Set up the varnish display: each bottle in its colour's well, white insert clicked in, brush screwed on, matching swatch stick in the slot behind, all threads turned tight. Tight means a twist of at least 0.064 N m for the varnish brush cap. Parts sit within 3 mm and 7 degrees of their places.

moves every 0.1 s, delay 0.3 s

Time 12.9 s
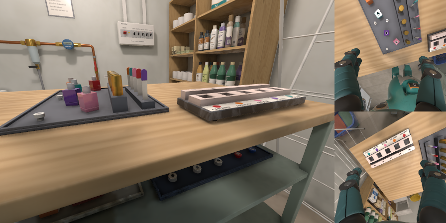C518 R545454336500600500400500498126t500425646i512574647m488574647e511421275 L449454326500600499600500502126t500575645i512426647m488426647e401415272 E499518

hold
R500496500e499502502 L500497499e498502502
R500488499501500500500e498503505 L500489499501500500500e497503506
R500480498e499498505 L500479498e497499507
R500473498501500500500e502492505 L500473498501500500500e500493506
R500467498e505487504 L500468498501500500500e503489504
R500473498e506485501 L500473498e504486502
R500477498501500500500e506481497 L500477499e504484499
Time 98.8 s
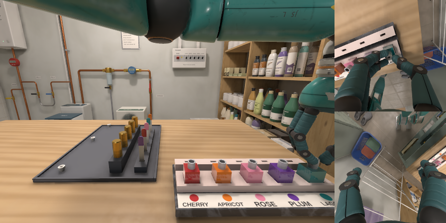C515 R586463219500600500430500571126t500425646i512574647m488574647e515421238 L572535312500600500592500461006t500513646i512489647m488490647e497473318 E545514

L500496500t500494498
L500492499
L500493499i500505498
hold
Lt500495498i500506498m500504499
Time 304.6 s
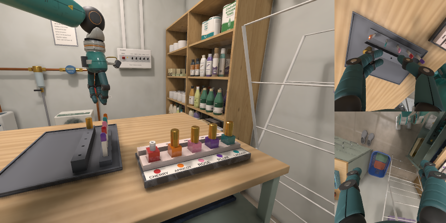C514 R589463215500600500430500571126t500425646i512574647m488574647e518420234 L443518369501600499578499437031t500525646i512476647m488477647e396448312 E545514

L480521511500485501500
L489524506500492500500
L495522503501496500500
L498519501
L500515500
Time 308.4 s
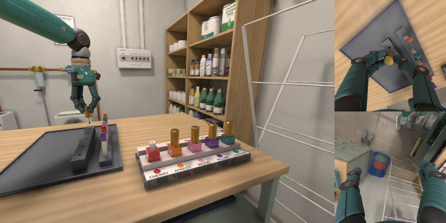C514 R589463215500600500430500571126t500425646i512574647m488574647e518420234 L429527377501600500596499471013t500515645i512485647m488485646e396450313 E545514

L503478498499498500500
L510472492500492500500
L519472485500485500500
L530481478500477500500
L537492473499471500500
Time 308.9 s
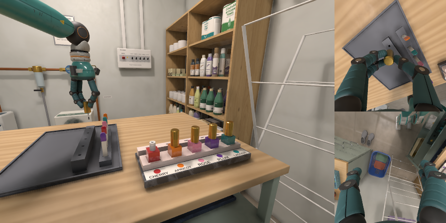C514 R589463215500600500430500571126t500425646i512574647m488574647e518420234 L431519376501600499597499476013t500515645i512485647m488485646e395448311 E545514

L541498469499468500500
L541499469499468500500t500488495i500510496m500509497
L541500469499468500500t500487495i500511496
L541501469499467500500
L542501468499467500500
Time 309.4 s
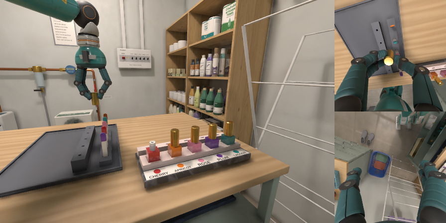C514 R589463215500600500430500571126t500425646i512574647m488574647e518420234 L449514361500600499596501526013t500515645i512485647m488485646e395447311 E545514

L542500469499467500500t500488495e516507515
L542500469499467501500
L542499468500466501500
L541502468499466501500
L540501469499467500500
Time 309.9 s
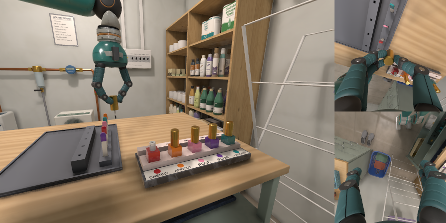C514 R589463215500600500430500571126t500425646i512574647m488574647e518420234 L471514345499600498565502576012t500515645i512485646m488485646e402451318 E545514

L539503470499470500500
L533507474500473501500
L521512484500482501500
L509515493499492500500
L502511498
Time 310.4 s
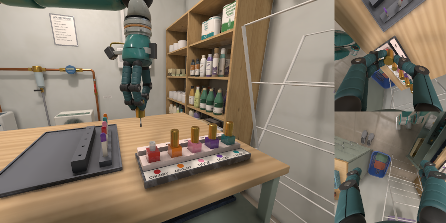C514 R589464215500600500430500571126t500425646i512574647m488574647e518421234 L490515329498600497519504598012t500515645i512485646m488485646e417457327 E545514

hold
hold
hold
L500505500501500499500
L500509500
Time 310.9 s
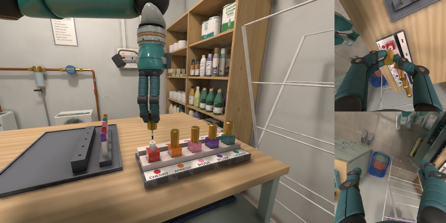C514 R589463215500600500430500571126t500425646i512574647m488574647e518421234 L494520326498600496507504600012t500515645i512485646m488485646e420459328 E545514

L499510500
L499509501
hold
L501502500
hold
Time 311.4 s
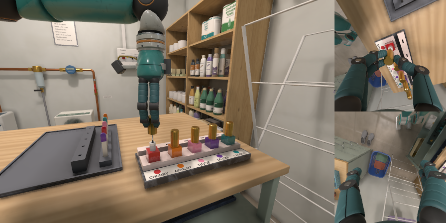C514 R589464215500600500430500571126t500425646i512574647m488574647e518421234 L493524327499600497507503600012t500515645i512485646m488485646e419460328 E545514

hold
L500507500
L500514500
L499517500
L499515499
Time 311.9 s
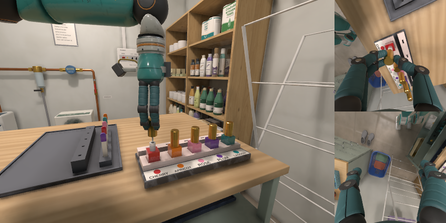C514 R589464215500600500430500571126t500425646i512574647m488574647e518421234 L494526327499600497507503600012t500515645i512485646m488485646e419461329 E545514

L500512500
L500510500500503500500
L501506500500522500500e504500501
L501502499500543501500e505499502
L501502499500553501500
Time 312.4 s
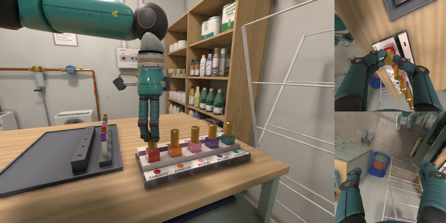C514 R589464215500600500430500571126t500425646i512574647m488574647e518421234 L494533326499600497508503600012t500515645i512485646m488485646e420464329 E545514

L501502499500555500500
L501502498500555500500
L501502498500555500500
L500501498500556500500
L500502498501556500500e500498499
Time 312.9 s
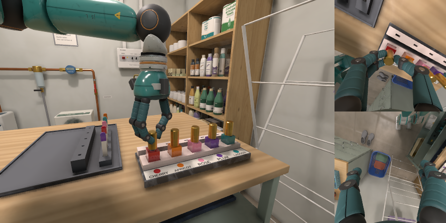C514 R589463215500600500430500571126t500425646i512574647m488574647e518420234 L494533326497600499583503556012t500515645i512485646m488485646e421464330 E545514

L500502498501556500500
L499501498500555501500
L499502498500555501500m500510496
L499502499500556500500
L499501499500556500500
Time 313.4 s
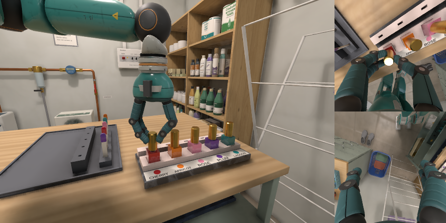C514 R589464215500600500430500571126t500425646i512574647m488574647e518421234 L494533326498600502591503459012t500515645i512485646m488485646e421464330 E545514

L498501499500555501500
L499501499500555501500e496497499
L499501500500555500500
L499501500500555500500
L498501500500555500500
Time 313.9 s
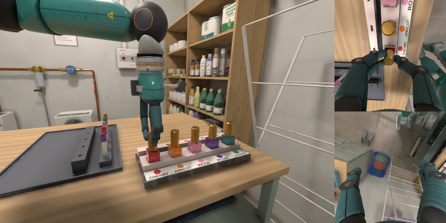C514 R589464215500600500430500571126t500425646i512574647m488574647e518421234 L494533325500600503512503401012t500514645i512485646m488485646e419464329 E545514

L499501500500555501500
L499501501500555501500
L499501501500555500500e499499499
L500501501500551500500t500491497i500508497m500507498
L500501500500532502500t500497499i500503499m500503499
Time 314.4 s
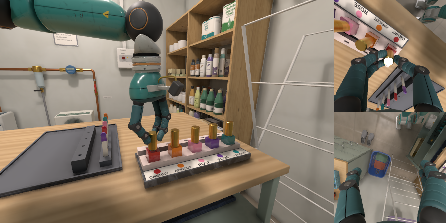C514 R589463215500600500430500571126t500425646i512574647m488574647e518420234 L493533326503600501422503437012t500515645i512485646m488485646e417464328 E545514

L501501500500511504500t500501500i500499500m500499500
L501501500500499503500t500502500i500498500m500498500
L500501500500495501500t500503500i500497500m500497500
L500501500500489500500t500504500i500495500m500495500
L500501499500480500500t500506500i500495500m500493500
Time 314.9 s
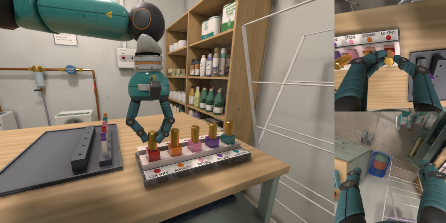C514 R589463215500600500430500571126t500425646i512574647m488574647e518420234 L493533326500600500402500478016t500517645i512484646m488484646e419464329 E545514

L500500499500466500500m500495500
L500500499500454500500t500503500m500498500e500498500
L501500500500448499500
L501500500500447499500
L501500500500446499500
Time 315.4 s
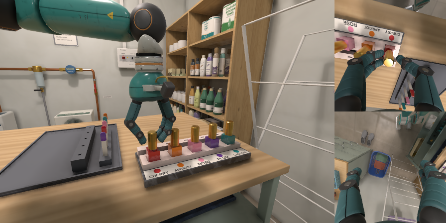C514 R589463215500600500430500571126t500425646i512574647m488574647e518420234 L493533325500600500424500436028t500523645i512479647m488478646e419464329 E545514

L501500500500446500500m500500501e502497500
L501500500499446500500
L501500500500450499500
L500501499500468500500
L500500500500489500500
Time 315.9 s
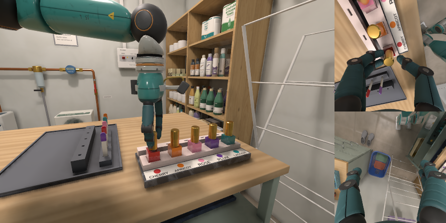C514 R589463215500600500430500571126t500425646i512574647m488574647e518420234 L494533325500600500512500401028t500523645i512478647m488478647e420463329 E545514

hold
L500500500
L500500500500496500500
L501500500500478500500
L501500500500459500500
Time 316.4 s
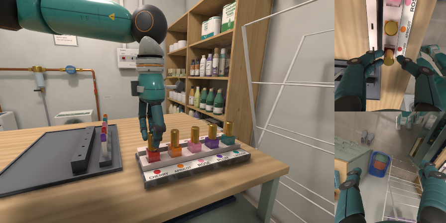C514 R589464215500600500430500571126t500425646i512574647m488574647e518421234 L494534325500600500540500408028t500523645i512478647m488478647e420464329 E545514

L501500501500449499500
L500500501500446499500
L500500501500446500500e501497500
L500500501500447500500
L501500501500446499500
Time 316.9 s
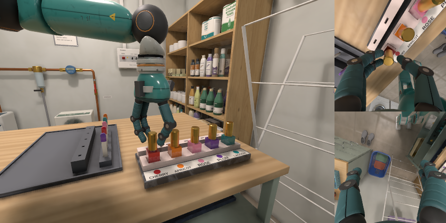C514 R589464215500600500430500571126t500425646i512574647m488574647e518421234 L494534326500600500594500465028t500523645i512478647m488478647e420464329 E545514

L500501501499447500500
L499500501499447500500
L499500501500446500500
L499500501500446500500e499496500
L500500500500446500500t500496500i500504500m500505500
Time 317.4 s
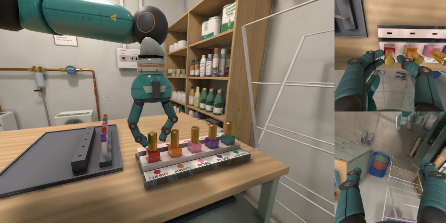C514 R589464215500600500430500571126t500425646i512574647m488574647e518421234 L494534326500600499587501550028t500523645i512478647m488478647e420464329 E545514

L500500500500447499500t500495500i500505500m500506500
L499498501501450499500t500495500m500506500
L498500500500465500500t500495500i500505500m500506500
L500501500500483500500t500495500i500505500m500506500
Lt500498500i500505500m500506500
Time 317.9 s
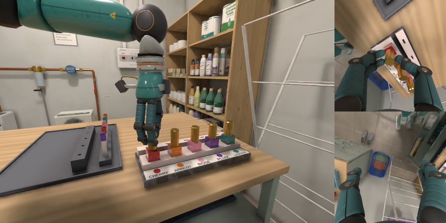C514 R589463215500600500430500571126t500425646i512574647m488574647e518420234 L493533326500600500500500600018t500518645i512483647m488483647e419462329 E545514

Lt500498499i500501499m500503499
L500500499500502500500t500492497i500505498m500505497
L500500500500507500500t500487495i500508497m500508496
L500500500500525500500
L501500500500545501500t500491497i500507498m500507498
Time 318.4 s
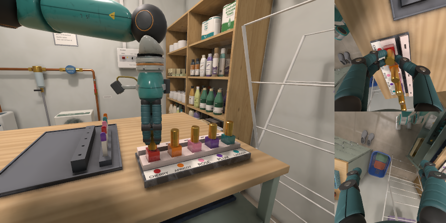C514 R589463215500600500430500571126t500425646i512574647m488574647e518420234 L493533326500600500493500600015t500517646i512485647m488486647e419463329 E545514

L501500499500555501500
L501500499500556500500t500490496i500508497m500508497e501499500
L500500500500557500500t500489495i500509496m500509496
L500500500500557500500t500488495i500510496m500510496
L501501499500557501500
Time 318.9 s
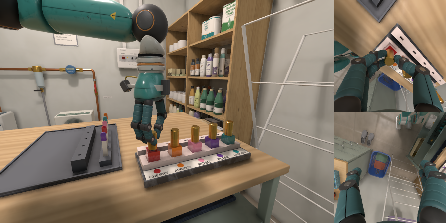C514 R589463215500600500430500571126t500425646i512574647m488574647e518420234 L494533326500600500564500577013t500516645i512485647m488486647e420463329 E545514

L501500499500557501500
L500500499500557500500e500497499
L500500499500557500500
L500500499500556500500
L499502498500556500500
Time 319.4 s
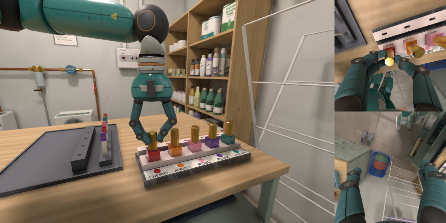C514 R589463215500600500430500571126t500425646i512574647m488574647e518420234 L494533326500600499598500482013t500516645i512485646m488487647e420463329 E545514

L499500499500557500500
L499500499500557500500
L499500499500557500500
L499500500500557500500e499499500
L499500500500557500500
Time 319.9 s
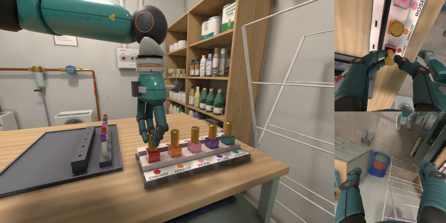C514 R589464215500600500430500571126t500425646i512574647m488574647e518421234 L494534325500600500534500406013t500516645i512485646m488487647e419464329 E545514

L499500500500557500500
L499500500500557500500
L500500501500557501500e501498500
L500500501500557501500
L500500501500553500500
